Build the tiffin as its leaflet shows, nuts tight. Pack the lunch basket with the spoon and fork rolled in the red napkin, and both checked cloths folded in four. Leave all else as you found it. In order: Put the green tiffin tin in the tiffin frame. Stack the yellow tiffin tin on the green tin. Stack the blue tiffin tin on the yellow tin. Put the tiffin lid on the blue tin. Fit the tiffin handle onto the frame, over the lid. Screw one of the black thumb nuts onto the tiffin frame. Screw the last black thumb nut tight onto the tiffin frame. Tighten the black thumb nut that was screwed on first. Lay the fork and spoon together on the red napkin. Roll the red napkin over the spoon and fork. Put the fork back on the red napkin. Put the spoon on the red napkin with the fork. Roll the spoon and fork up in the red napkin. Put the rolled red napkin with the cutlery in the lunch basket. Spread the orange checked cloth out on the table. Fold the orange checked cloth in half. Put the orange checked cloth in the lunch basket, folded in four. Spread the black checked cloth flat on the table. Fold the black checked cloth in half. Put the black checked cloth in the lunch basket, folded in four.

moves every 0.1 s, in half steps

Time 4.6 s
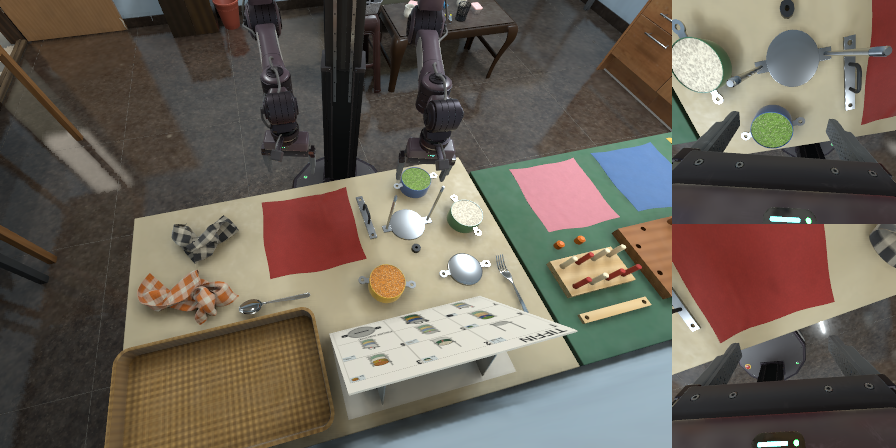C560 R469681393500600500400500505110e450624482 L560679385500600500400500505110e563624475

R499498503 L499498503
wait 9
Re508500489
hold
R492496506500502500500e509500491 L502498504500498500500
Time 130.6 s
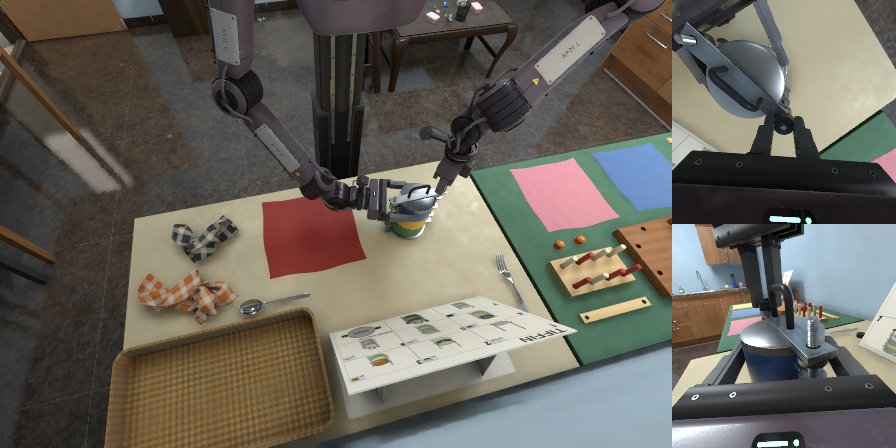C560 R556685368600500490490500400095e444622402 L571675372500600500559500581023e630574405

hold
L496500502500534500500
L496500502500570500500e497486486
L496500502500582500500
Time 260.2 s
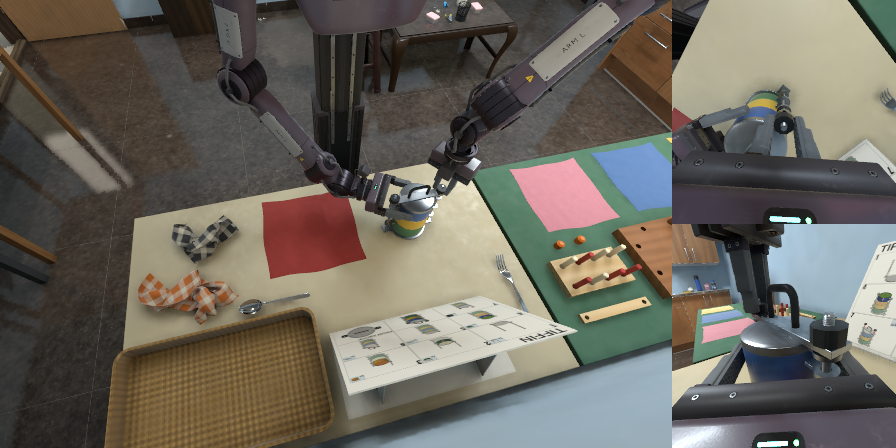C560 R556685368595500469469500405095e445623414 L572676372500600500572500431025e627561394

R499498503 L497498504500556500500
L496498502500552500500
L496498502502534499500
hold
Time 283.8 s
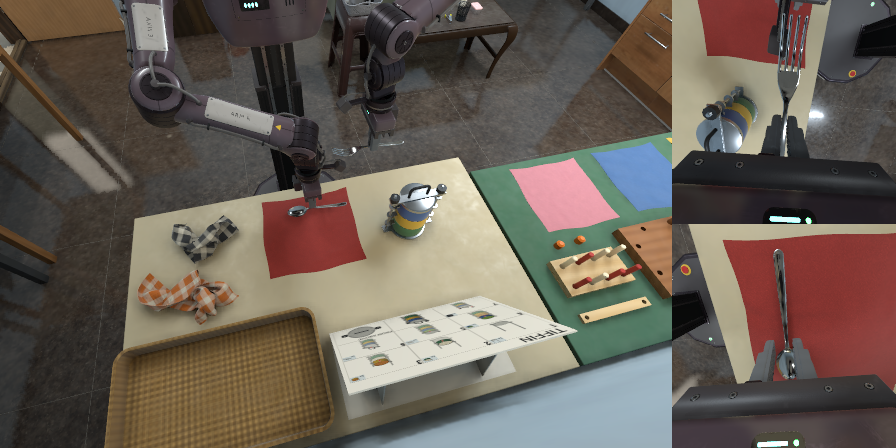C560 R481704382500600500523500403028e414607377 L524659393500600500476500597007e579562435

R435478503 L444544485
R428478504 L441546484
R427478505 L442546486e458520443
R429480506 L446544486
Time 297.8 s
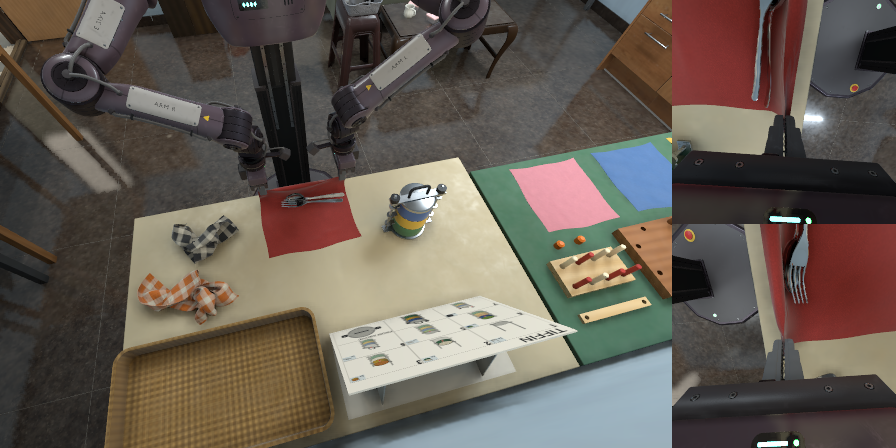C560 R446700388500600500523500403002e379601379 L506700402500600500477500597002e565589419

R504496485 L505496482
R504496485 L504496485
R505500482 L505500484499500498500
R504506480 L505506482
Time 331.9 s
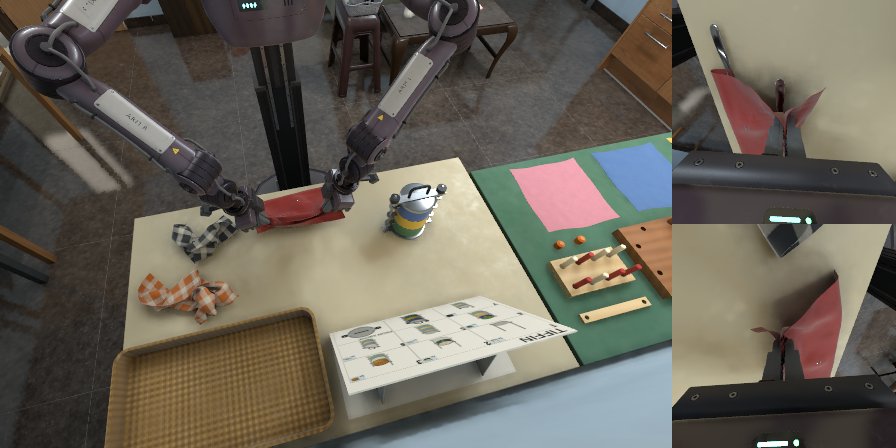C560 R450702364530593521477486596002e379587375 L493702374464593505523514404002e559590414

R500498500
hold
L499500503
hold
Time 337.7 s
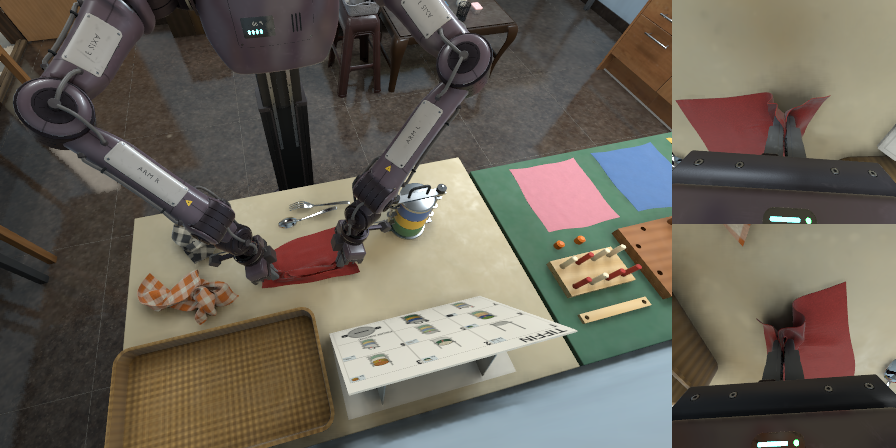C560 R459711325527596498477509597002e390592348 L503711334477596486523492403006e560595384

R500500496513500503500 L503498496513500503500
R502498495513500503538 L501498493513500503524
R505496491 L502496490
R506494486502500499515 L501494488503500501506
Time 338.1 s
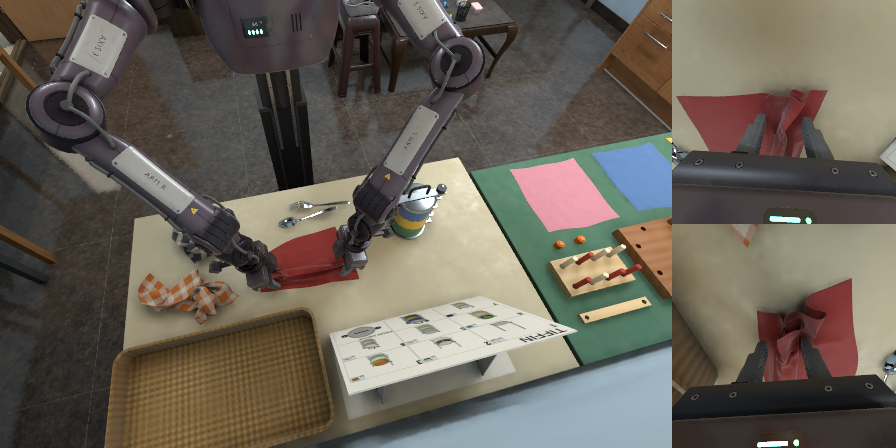C560 R460711323525597506477500597044e394592347 L504711332475597494523500403044e556595382

R503490487500500500500 L505492487500500500500
R504484489 L503486487
R503470492 L503470492
R501458497500500500480 L501456497500500500480
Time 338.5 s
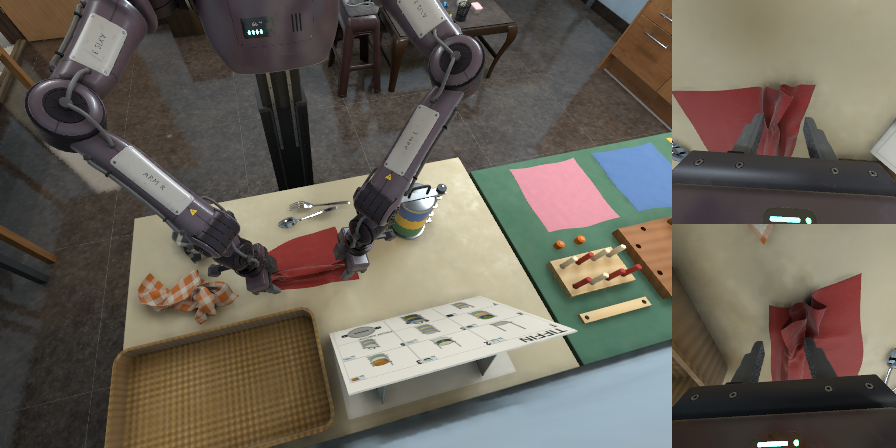C560 R460708320525597506477500597050e395590347 L505708329475597494523500403050e556593382

R492454515499500503500 L499454516499500498500
R483456533 L494456537500500496500
R478458542500500504500 L491458545
R478458542498500505500 L489458546501500497500
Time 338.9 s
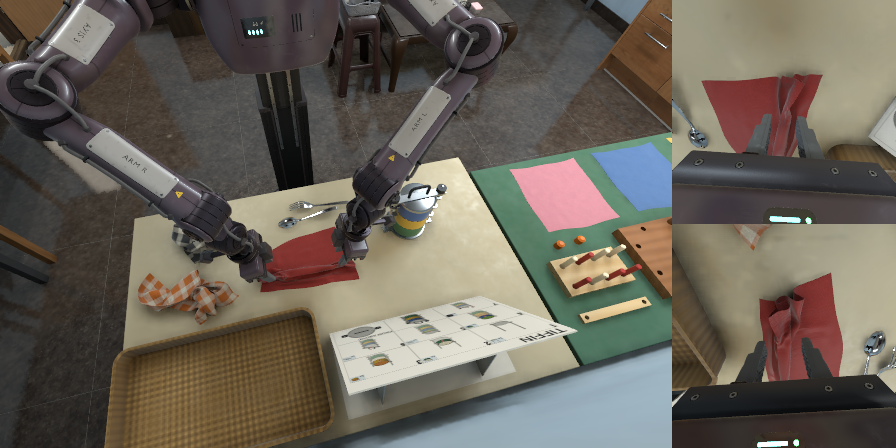C560 R457698326523597505477500597036e387584347 L503698335477597494523499403030e562586383

R477460540498500505500 L493460544502500495500
R479460539500500504500 L493460544502500495500
R480460541500500504500 L491460545503500496500
R478460542500500504500e479474508 L493460544502500495500
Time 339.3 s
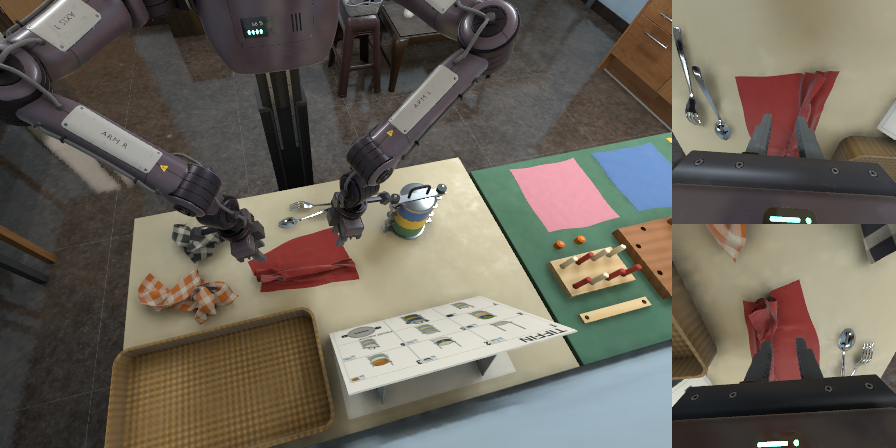C560 R452689334520598504477500597030e380578350 L501689345480598495524500403030e566581386

R478458542500500504500 L491460545
R479462539500500504500 L491462540501500497500
R488478526 L495478527501500497500
hold
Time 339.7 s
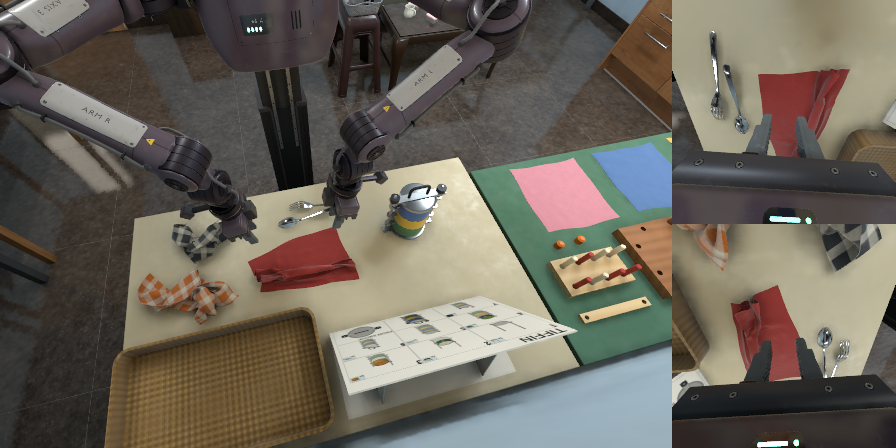C560 R448682342517598504477500597030e375573352 L500682352483598495524499403030e568577387

hold
hold
hold
hold
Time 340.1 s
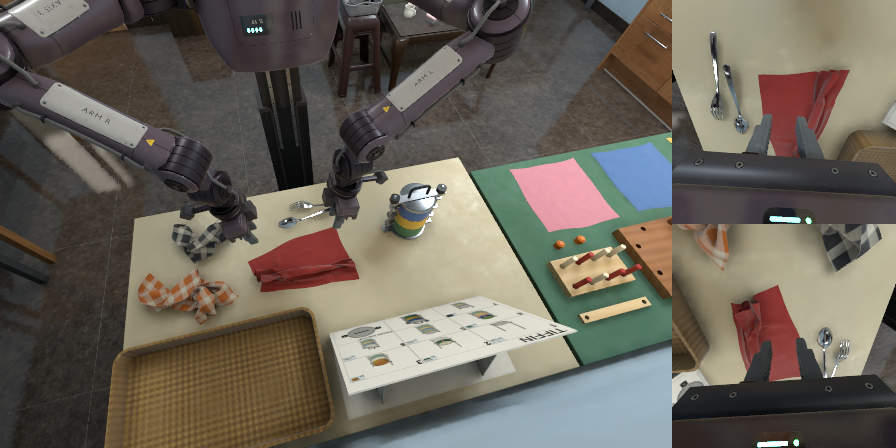C560 R448682341517598504477500597030e375573352 L500682352483598496523500403030e568577387

R500498504 L500498504
R500498504 L500498504
R502498504
hold
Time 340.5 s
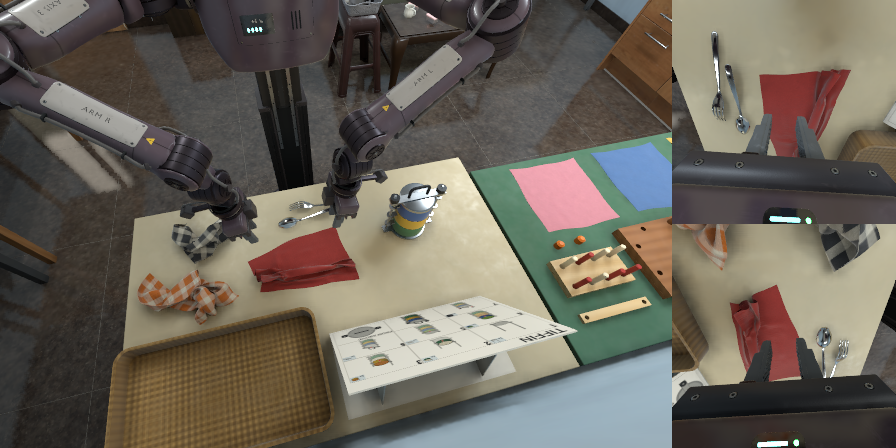C560 R449682342517598504477500597030e375573352 L500682353483598496523500403030e568577387

hold
hold
R495524498499500503492 L497524513501500497492
R489550492497500504500 L495550521
R489558487497500504500 L493558521500500496500
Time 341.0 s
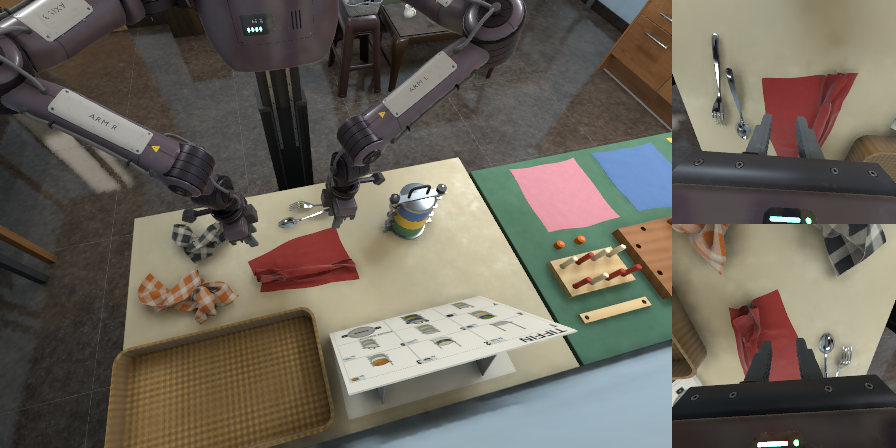C560 R447688341516599504477500597030e377576351 L499688355484599496523500403030e567580386

R489558487498500505500 L495556521500500496500
R490558489 L494558523502500495500
R488556490498500505500 L495558522
R488556490e520546499 L494556523500500496500
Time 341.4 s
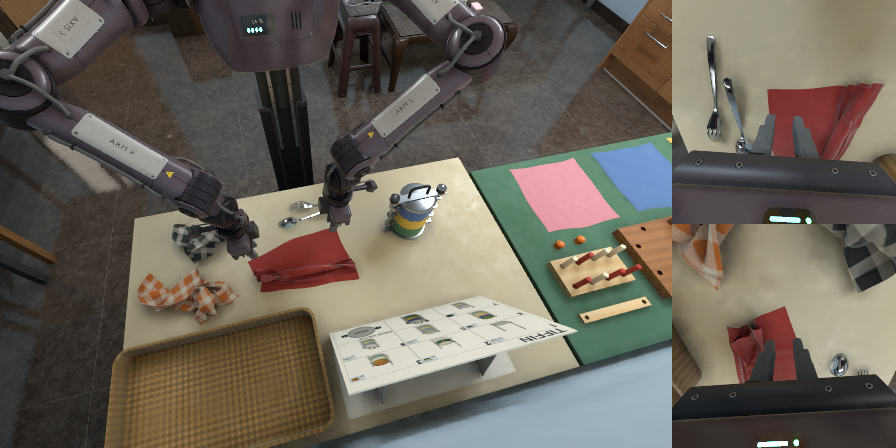C560 R445701338512599503477500597022e382583350 L498701359488599497523500403022e562588384

R491554491499500503500e513542503 L495554522500500496500
R493540495499500503500e513526500 L495540513
R499522498 L500524504
R501516502 L501518502
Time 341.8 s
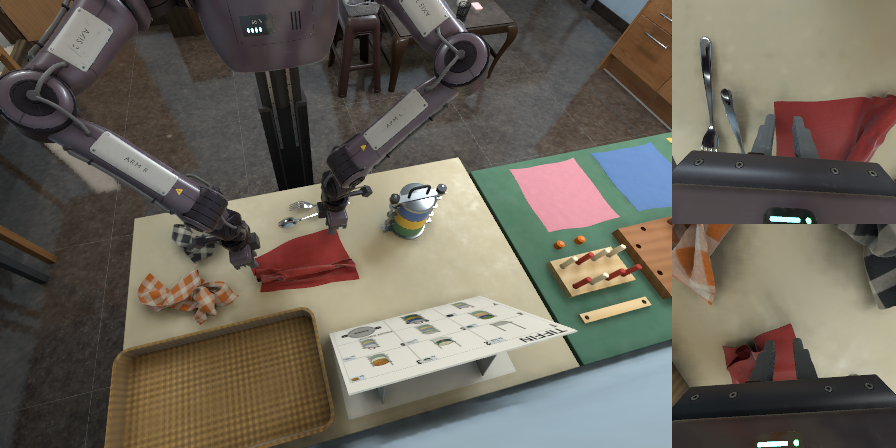C560 R444710336510599503477500597022e384590350 L497710362490599497523500403022e559594384

R501516502 L501516502
R501512502 L501512502
R499508503 L501508502
R499508503 L499508503
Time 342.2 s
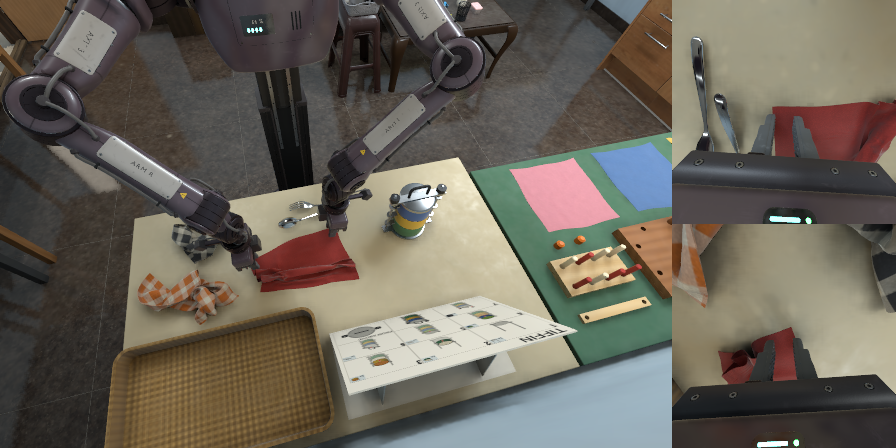C560 R444713336510599502477500597022e385591350 L497713362490599497523500403022e558596384

R501506502 L501506502
R501502502 L501502502
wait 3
R501500502500500500494 L501500502500500500494
hold
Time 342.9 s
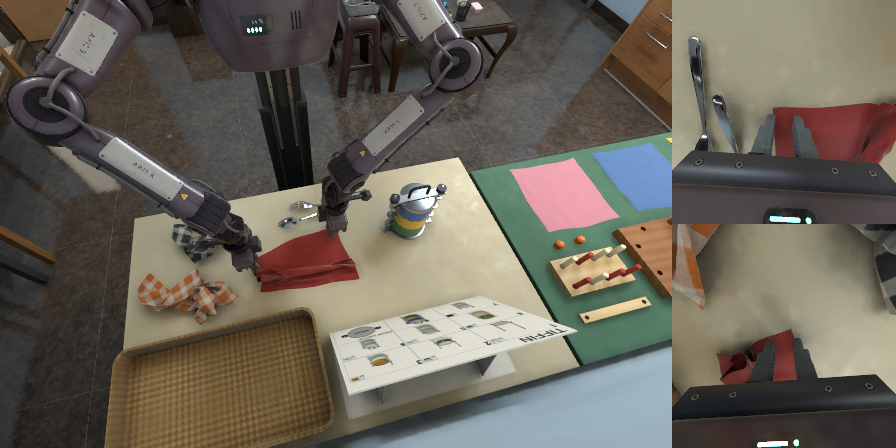C560 R444714336510599502477500597022e386592350 L497714362490599497523500403022e557596384

hold
hold
hold
hold
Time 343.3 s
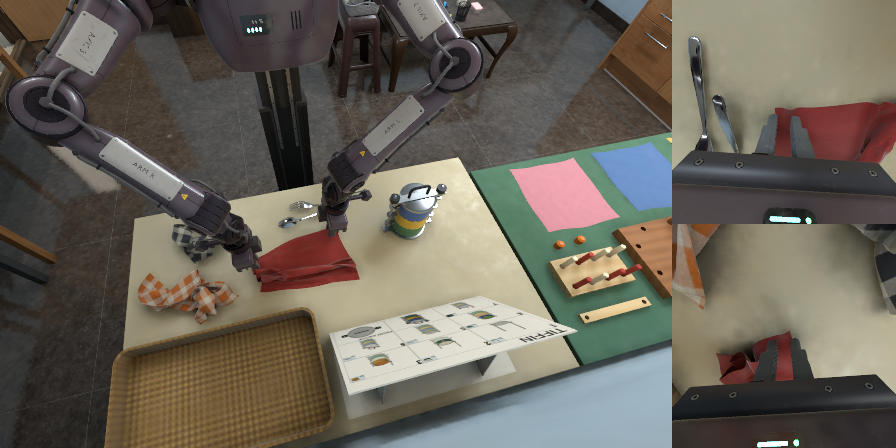C560 R444714336510599502477500597016e386592350 L497714362490599497523500403016e557596384

R501500502500500500496 L501500502500500500496
hold
R499500503500500500494 L501500502500500500495
R499500503500500500494
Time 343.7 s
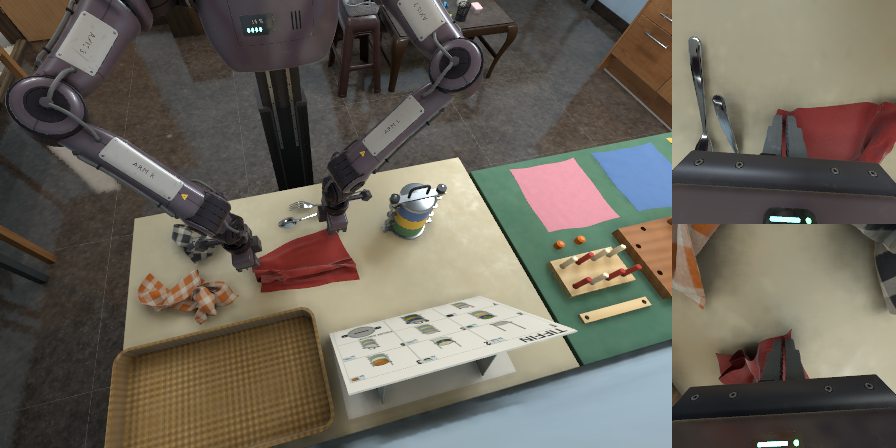C560 R444714336510599502477500597003e386592350 L497714362490599498523500403005e557596384

R499500503500500500505 L501500502500500500503
hold
R501500502500500500495 L501500502500500500495
hold
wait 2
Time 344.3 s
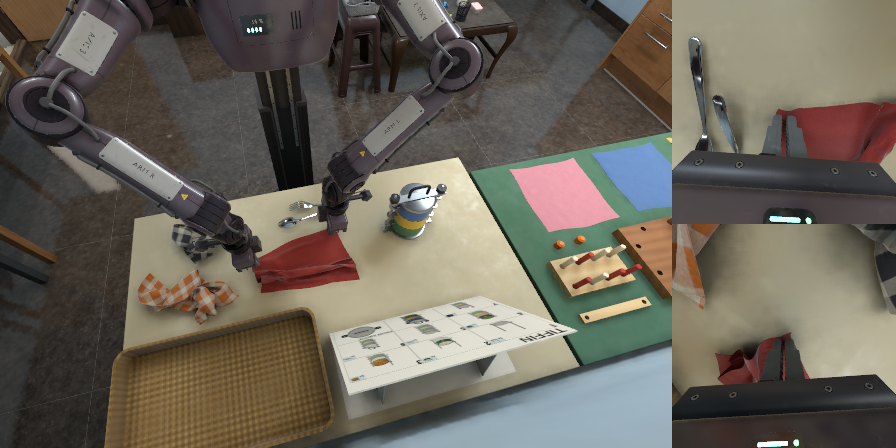C560 R444714336510599503477500597001e386592350 L497714362490599498523500403005e557596384

R499500503
hold
hold
hold
L502492499502500495530
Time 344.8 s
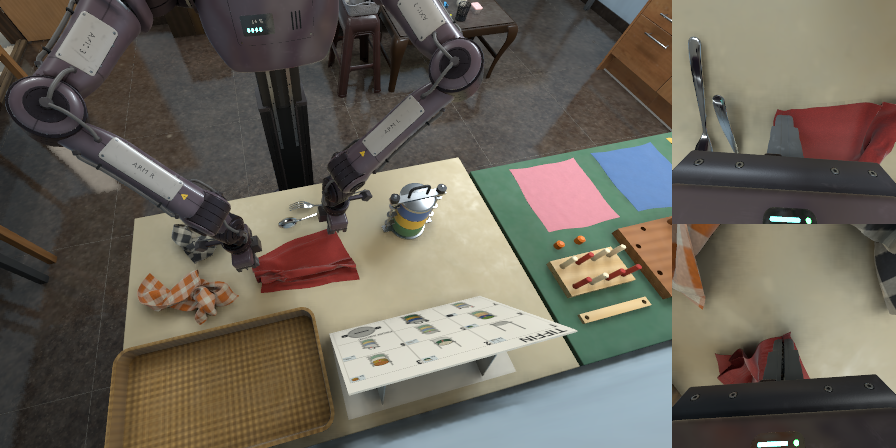C560 R444714336510599503477500597001e386592350 L497714362490599498523500403000e557596384

L502486495501500488500
L501488493502500486500
L500496496503500487500
L501502497
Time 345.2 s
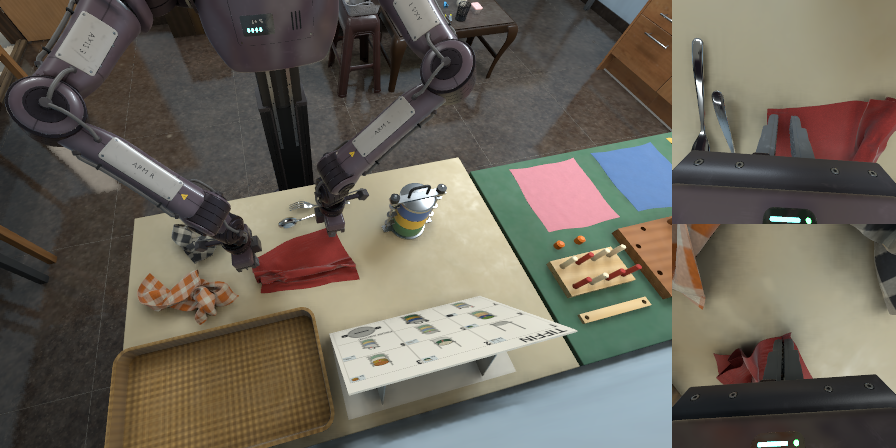C560 R444714336510599503477500597001e386592350 L497712360499600499523500403022e552595381

L502506499501500497500
L501506502
L501506502
R501500502 L500506500
